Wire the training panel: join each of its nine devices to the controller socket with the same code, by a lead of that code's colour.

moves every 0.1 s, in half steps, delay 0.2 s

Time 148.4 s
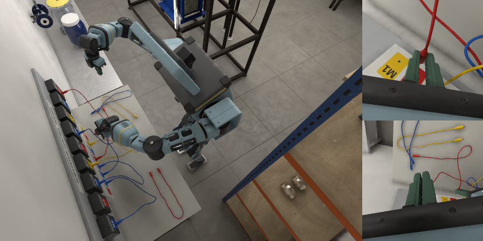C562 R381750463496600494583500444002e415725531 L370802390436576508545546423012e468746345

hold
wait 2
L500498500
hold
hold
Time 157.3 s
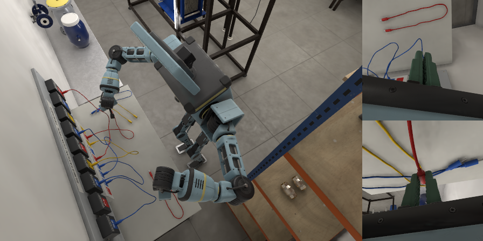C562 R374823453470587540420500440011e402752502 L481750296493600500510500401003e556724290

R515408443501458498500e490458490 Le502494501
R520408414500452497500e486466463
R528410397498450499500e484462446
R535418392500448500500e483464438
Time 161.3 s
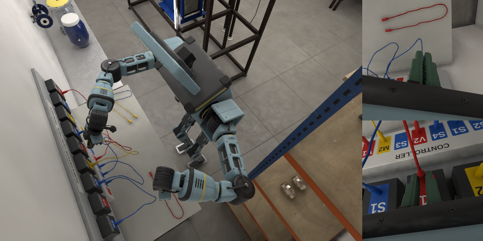C562 R384759352455586474551500414011e408722443 L481750296493600499510500401003e556723291

R485498493 L500500500
R482498491
R480498489
R479498488
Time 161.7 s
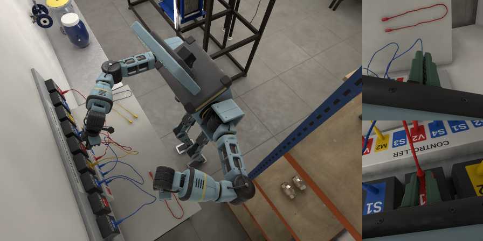C562 R382759350457586475551500414011e409722441 L481750296493600499510500401003e556723291

R480500489
R483500492
hold
hold
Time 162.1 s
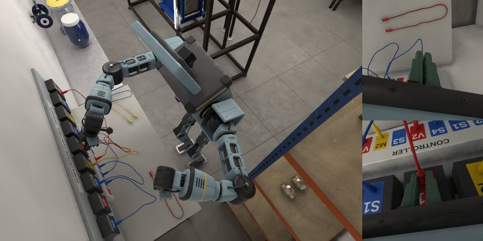C562 R381759350457587475551501414011e410723439 L481750296493600499510500401003e556723291

hold
hold
R491500495 L493516505500500503500
R496500499496500505512 L489532514501504506500
R497500500 L482556529500516510500
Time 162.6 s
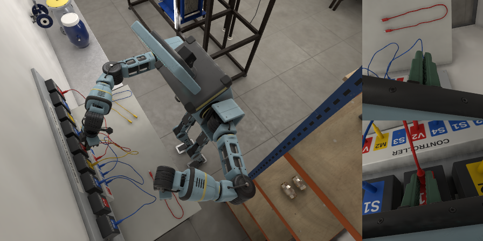C562 R381759350457587475551501414011e410723439 L481750296493600499510500401003e556723291

R500498500 L480578545499530517500
R505492504 L476600560503544522500
R511482506 L474612569504556524500
R523470513 L471616572506560525500
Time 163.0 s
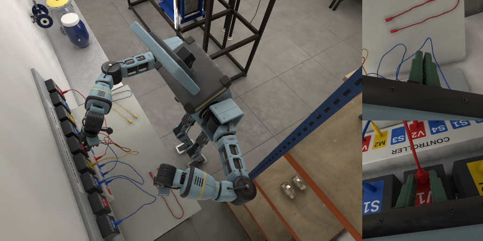C562 R380759350456586474551500414023e409723441 L477764303483599501495500400003e559727291

R538460523e494470521 L471616572509560525500
R558460543501500498500e487468538 L474618571513562523500e491530498
R567472566502500497483e479478555 L477618571512562520500e475530496
R552482595503494492500e471490582 L478616569512560517500e458536495
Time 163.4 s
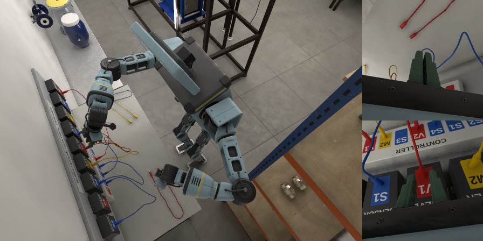C562 R387752354455586474551500414023e409719443 L471789319471594516453501412003e562735291

R528492622507490488500e464500609 L481618566514558514521
R504498636510486485500e467510622 L482602555513542510500
R495502642511482486500e475516631 L486586540508524506500
R489502642511480486500e487516632 L493560525
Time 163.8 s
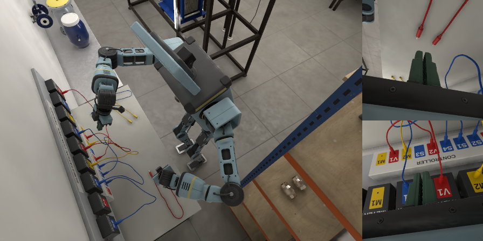C562 R396748375461589475555500417003e403716460 L467814333473588538420501440010e554743290

R484502643512480484500e498516634 L497538513500502503500
R478504643515480484500 L498520506
R474504643515480484500 L499506502500500500500
R472504641514480486500 L498498499
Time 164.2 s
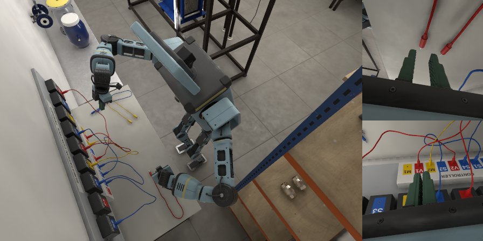C562 R393749405474594477567500425003e400719488 L466826338473587542416500446024e547749290

R472506641514480486500
R471504640516480487500e538514597
R469502636516480490500e541510586
R471502620515486491500e536510567
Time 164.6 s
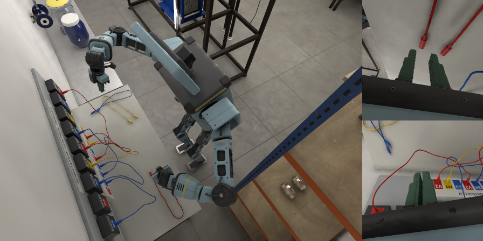C562 R388750435487598484577500436003e405724513 L465826338473587542416500446024e547750290

R474502600512492492500e530508549
R482504570508496493500
R489502543505500497500
R495502519504500498500
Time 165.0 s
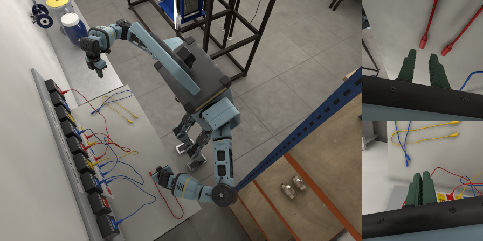C562 R382750459495599491583499444003e413726528 L465826338473587542416500446024e547750290

hold
hold
hold
hold
hold
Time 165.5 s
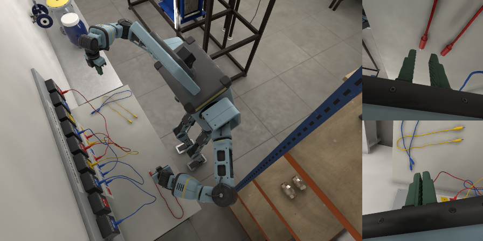C562 R381750463496600493583500444003e415727530 L465826338473587542416500446024e547750290

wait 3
L499508504
L498516506
L495524509500502500500
L493530512
L496536512
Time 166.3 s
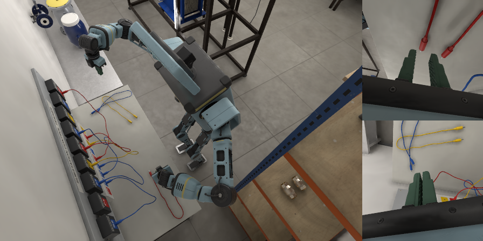C562 R381750463496600493583500444003e415727530 L465828338473587542416500446024e546750291

L497534508
L499526504
L499518502
hold
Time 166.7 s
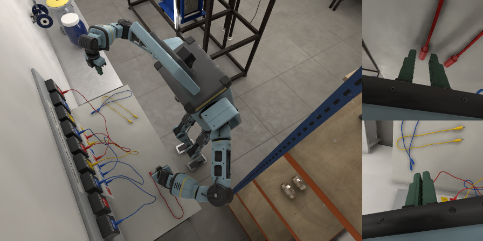C562 R381750463496600493583500444003e415727530 L464835340474587542415500447024e543754291

L500504500
hold
L500504500500500500476
hold
hold
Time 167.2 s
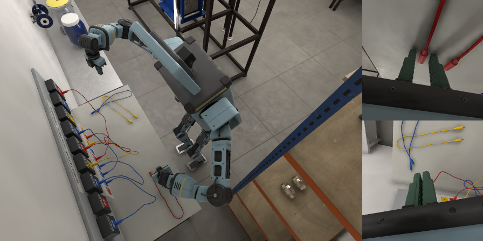C562 R381750463496600493583500444003e415727530 L464836340473587542415500447024e543755292

hold
R500498500
hold
hold
hold
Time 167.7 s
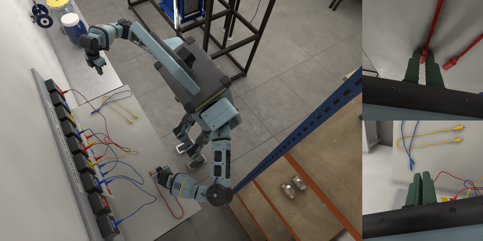C562 R381750463496600493583500444003e415727530 L464836340473587542415499447012e543755292

L503488502
L503468502501498498500
L496434499500490500500
L495406496500480500500
L488380493500462500500e532448492
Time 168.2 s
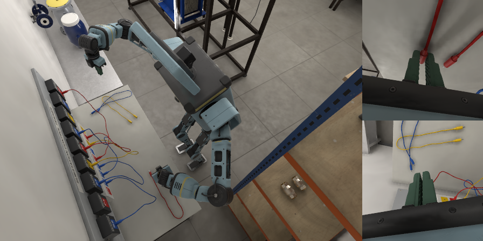C562 R381750463496600493583500444003e415727530 L464833341473587542416500446012e543754291

L483368489501446498500e531446494
L480364487501440498500e524452496
L478364485501440498500e511456496
L477364484500440500500e498454496
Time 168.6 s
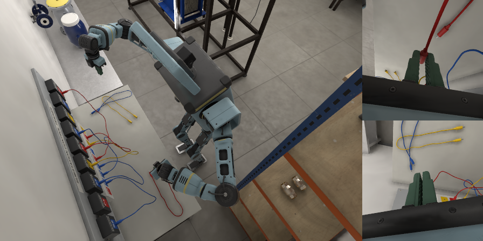C562 R381750463496600493583500444003e415727530 L462810339463587533433500426012e550744290

L474364482500438500500e478452498
L466366478502436501500e462448500
R500502500 L461374475503438500500e446446503
L448378466501438498500e431440507
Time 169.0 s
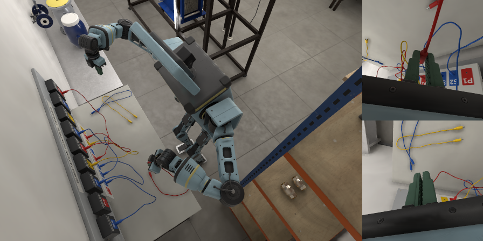C562 R381750463496600493583500444003e415727530 L458784336453586517466500406012e550734289

L434392458500440500500
L423422452500444500500
L419454448500450500500
L425498450500458500500
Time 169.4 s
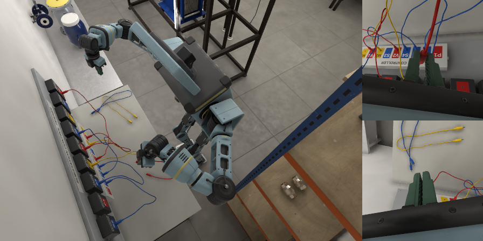C562 R381750463496600494583500444003e415727530 L448757330450586495512501401012e536722291

L437536457499464502500e448500515
L455578470499478502500
L471608482499492502500
L483632489
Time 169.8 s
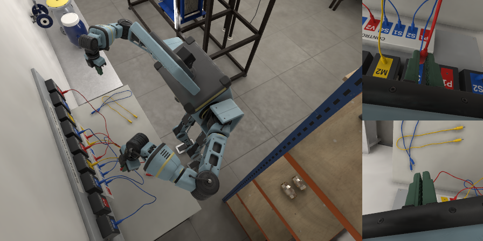C562 R381750463496600493583500444003e415727530 L431751319456587477548501412012e521719295

L486636492e492560497
L485640490e490560500
L480630489502500501500e488558503
L474610484e481552508
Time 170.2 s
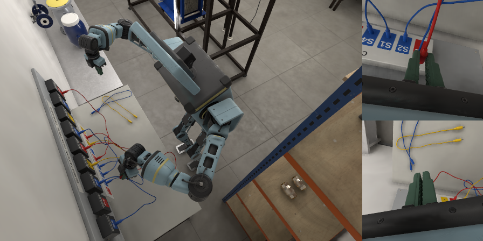C562 R381750463496600493583500444003e415727530 L426773316456586474551501414012e518730294

L467582481e474538513
L467548481
L474522484
L485506490
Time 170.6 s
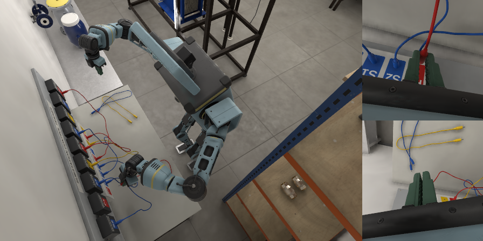C562 R381750463496600493583500444003e415727530 L420800312456586475551501414012e513741296

hold
hold
hold
hold
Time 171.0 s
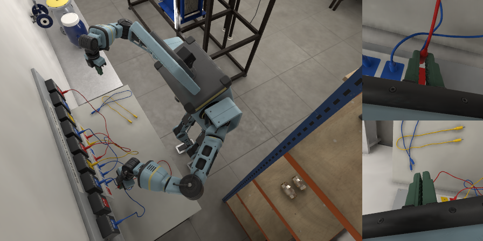C562 R381750463496600493583500444003e415727530 L416803310456586475551501414012e511742297

L494494495
L487486490
L483484489
L483488486
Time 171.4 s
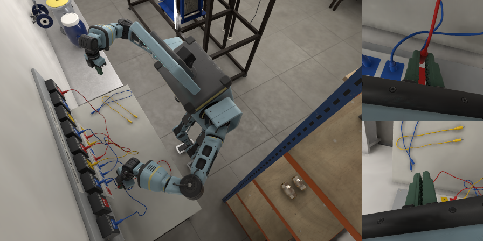C562 R381750463496600493583500444003e415727530 L416803310456586475551501414012e511742297

L482494488
L482498488
L483500492
L486500492
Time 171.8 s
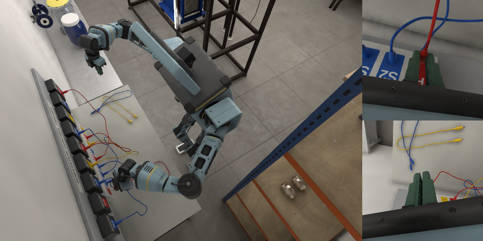C562 R381750463496600493583500444003e415727530 L412800307456586475551501414012e509741298

L486500492
L486500492
L483500489
L482502488
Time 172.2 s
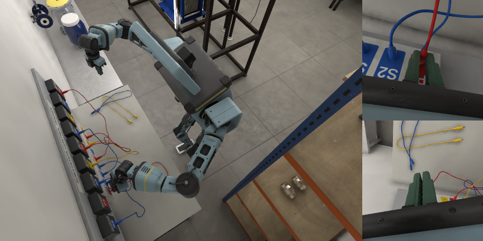C562 R381750463496600493583500444003e415727530 L409800305456586475551501414012e506741299

L480502487
L477502484
hold
hold
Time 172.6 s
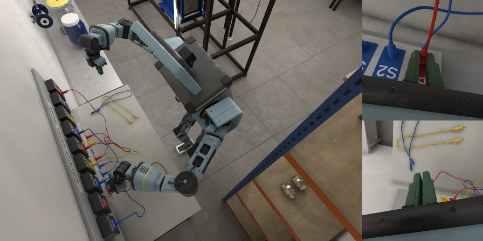C562 R382750463496600493583500444003e415727530 L408800304457587475551501414012e505742300

hold
hold
hold
L491500493
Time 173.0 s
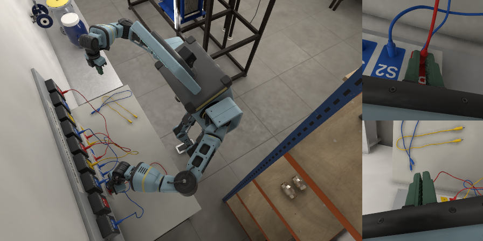C562 R382750463496600493583500444003e415727530 L407800304457587475551501414012e504742301

L497500498498500503512
hold
hold
hold
L500500500
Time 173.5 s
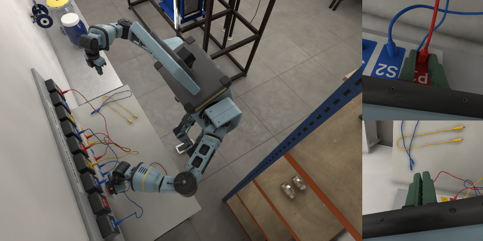C562 R381750463496600493583500444003e415727530 L406800304456586475551501414024e505742300

L503494502
L508484503e507484495
L518466509
L530450516
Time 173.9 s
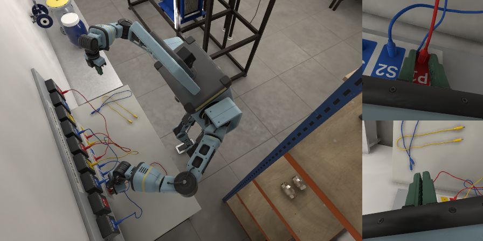C562 R381750463496600493583500444003e415727530 L407799304456586475551501414024e505742300

L546430529
L561412536
L561396536e541446484
L552386531e533440491
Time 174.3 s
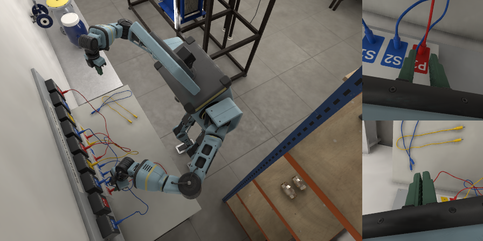C562 R381750463496600493583499444003e415727530 L413789307456586475551501414024e510736297

L535378523e518440499
L526378516
L530396516
L541420525498506499483
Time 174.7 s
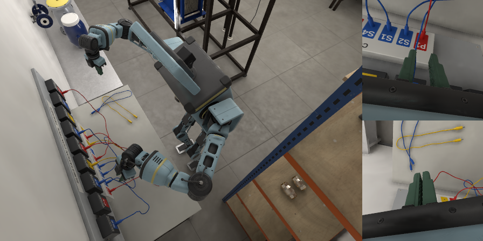C562 R381750463496600493583500444003e415727530 L424765314455586475551501414024e517724295

L557456538498520499500
L571492546500534500500
L578532549500546500500e575520480
L577564551500554500500
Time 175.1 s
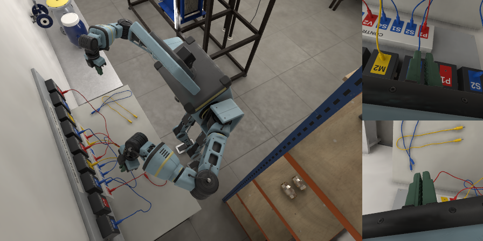C562 R381750463496600493583499444003e415727530 L433748320454586477545500411003e523718294

L568592549500560500500
L558612543500562500500
L547622534500562500500
L536626529500562500500e554550497
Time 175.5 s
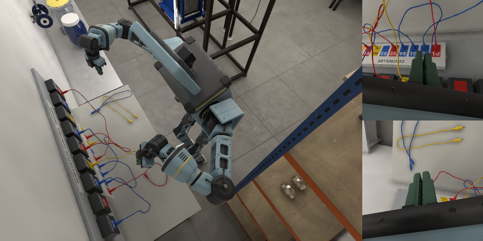C562 R381750463496600493583499444003e415727530 L449760330449586495509500400003e539725290

L531628525500562500500e538542500
L530628524502562501500e520540503
L528628520502562501500
L523628516500560500500
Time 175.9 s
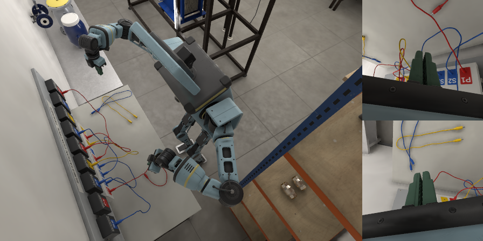C562 R381750463496600493583500444003e415727530 L456784336451586515469500405003e550737289

L513614510500548500500
L499598502500534500500
L471570482
L442546464500506500521
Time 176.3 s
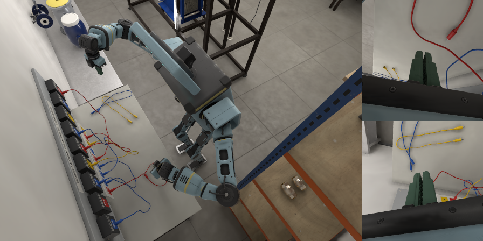C562 R381750463496600493583500444003e415727530 L462814340464586537429500429003e549746290

L427526457e439512506
L430514460e444506506
L446504468
L468502480
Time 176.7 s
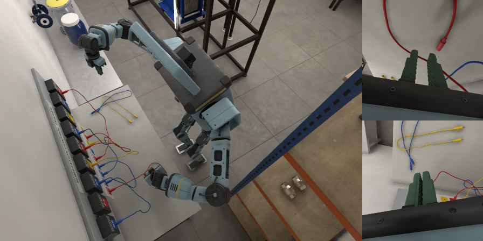C562 R381750463496600493583500444003e415727530 L452825334467586540424501436024e538751291

L486500492
L495498496
hold
hold
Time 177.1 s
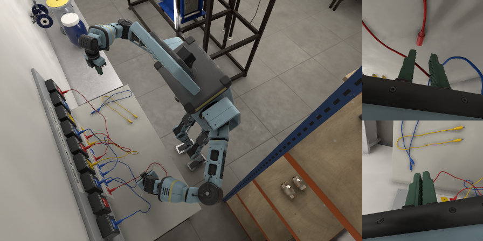C562 R381750463496600493583500444003e415727530 L444826329467586540424501436024e532752292

L502508504
L502516507
L503526510
L503530510499498502500
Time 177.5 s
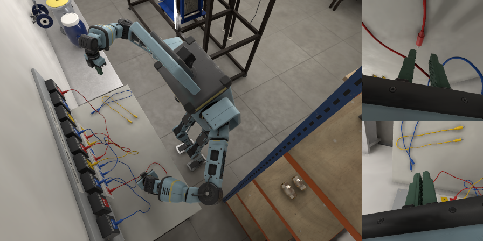C562 R381750463496600493583500444003e415727530 L444827330467586539424500435024e532752292

L504534511
L503534510
L501528506
L500520500
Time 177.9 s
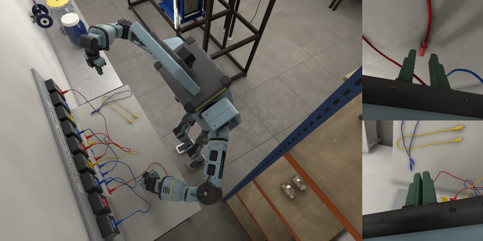C562 R381750463496600493583500444003e415727530 L444832332466586539424500435024e531755293

hold
hold
hold
L500504500500500500476
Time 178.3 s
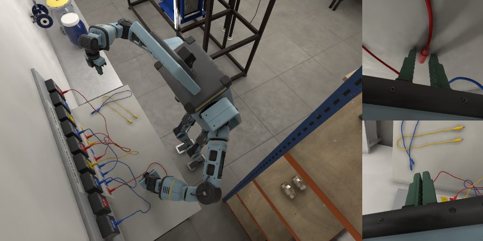C562 R381750463496600493583500444003e415727530 L444836332466586539424499435024e531757294

hold
hold
L503504502
hold
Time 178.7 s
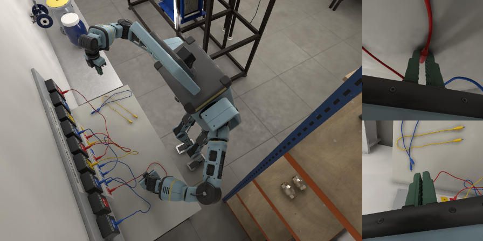C562 R381750463496600493583500444003e415727530 L444836332465586539424499435012e531757294

hold
L505490504
L509474505
L523454513e522470489
L544446528
L569456542
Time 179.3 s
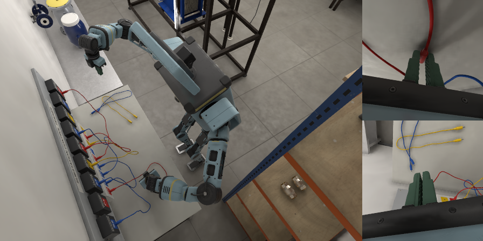C562 R381750463496600493583500444003e415727530 L445835332466586539424499435012e532756293

L581468546
L565456537501490498500
L538434520501476498500
L507408491498458499500
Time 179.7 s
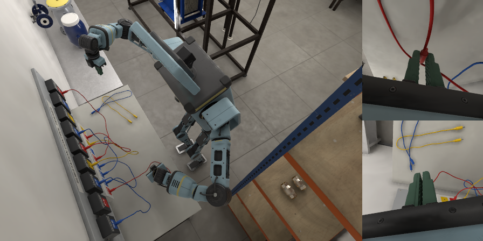C562 R381750463496600493583499444003e415727530 L458825340466586539424499435012e543750291

L487392464498442499500e531456496
L475384444501432498500
L471384431503430500500
L470386422500428500500
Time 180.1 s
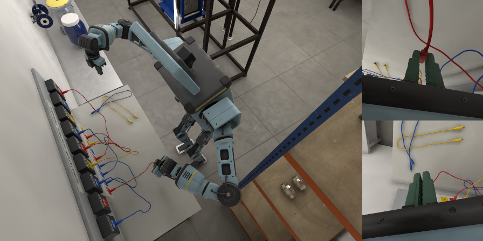C562 R381750463496600493583499444003e415727530 L462806339456586527446499416012e552743290

L472390419500428500500
L470392415500426500500
L470396412500426500500e466458498
L464406413500430500500e452456500
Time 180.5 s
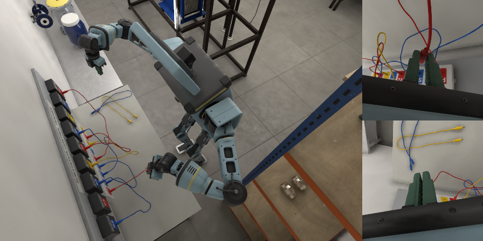C562 R381750463496600493583500444003e415727530 L456782324448586502496500400012e553736289

L456422414500440500500
L440458422500462500500
L425490433
L421512445499496502500
